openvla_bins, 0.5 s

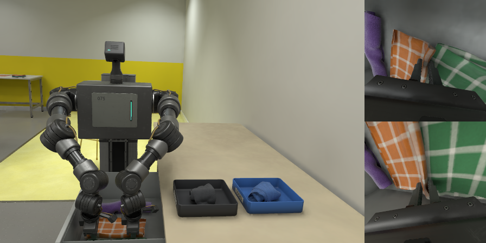R -355 450 1194, -10 77 63, 9 64 -76, 17. L -200 453 1213, -10 77 63, 9 64 -76, 17. Base. Camera 1385, 5 -97 -22

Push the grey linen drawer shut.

131 124 108 122 128 127 46 131 124 108 122 128 127 47 128 128 128
